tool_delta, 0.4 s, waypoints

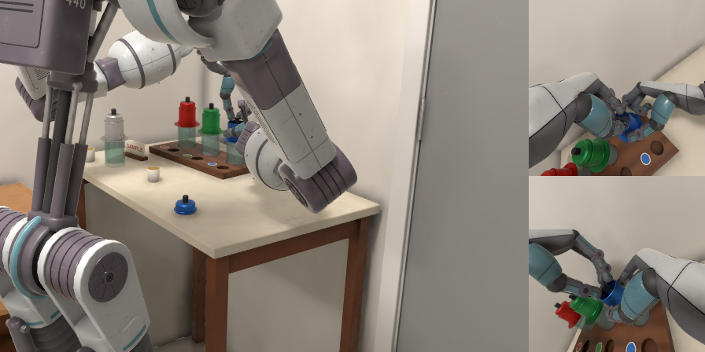R -55 467 1899, -61 25 75, 78 0 63, 30, tips 22 21 153, 23 89 155, 9 56 79. L -62 415 1902, -1 100 -1, -86 -1 -51, 14, tips 21 -41 153, 34 -75 154, 9 -75 155. Base. Camera 581, 1 30 95, 100 -4 0

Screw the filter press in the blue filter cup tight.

R498500500500500500484t499514498i501486497m500499501 L500500502501500401499t500500500i500500500m500500499 B500500500
